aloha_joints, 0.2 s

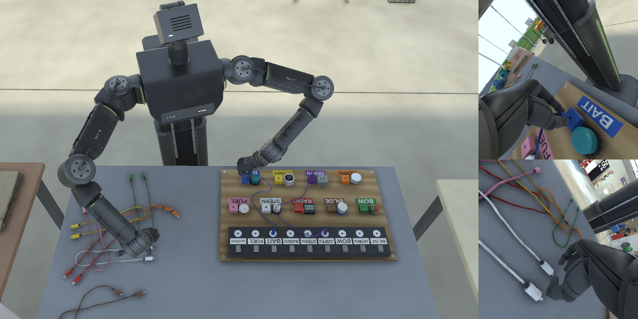R joints 83 40 -126 78 124 -68 -152, 434 -238 26, 13 16 -98, -98 17 -10, 13, tips 14 21 91, 14 57 91, 6 36 62, -8 34 55, -18 33 50. L joints 46 72 -88 128 91 -51 -78, 249 187 64, 4 -2 -100, 50 87 0, 3, tips 11 -26 106, 14 -45 106, 5 -37 55, -8 -35 49, -18 -34 45. Torso joints 811. Base. Camera 1162 -169 1436, -57 21 -79, 31 95 3
[0.800, 1.257, -1.538, 2.234, 1.589, -0.887, -1.360, 0.04, 0.011, -0.026, 0.106, 0.014, -0.045, 0.106, 0.005, -0.037, 0.055, -0.008, -0.035, 0.049, -0.018, -0.034, 0.045, 1.443, 0.695, -2.198, 1.367, 2.169, -1.180, -2.650, 0.16, 0.014, 0.021, 0.091, 0.014, 0.057, 0.091, 0.006, 0.036, 0.062, -0.008, 0.034, 0.055, -0.018, 0.033, 0.050, 0.811, 0.000, 0.000, 0.000]

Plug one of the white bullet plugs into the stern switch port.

[0.787, 1.243, -1.546, 2.212, 1.580, -0.874, -1.372, 0.00, 0.013, -0.038, 0.103, 0.015, -0.036, 0.103, 0.005, -0.037, 0.055, -0.009, -0.035, 0.049, -0.018, -0.035, 0.044, 1.392, 0.673, -2.193, 1.323, 2.164, -1.155, -2.671, 0.16, 0.014, 0.021, 0.090, 0.014, 0.057, 0.091, 0.006, 0.036, 0.061, -0.008, 0.034, 0.055, -0.018, 0.033, 0.050, 0.811, 0.000, 0.000, 0.000]
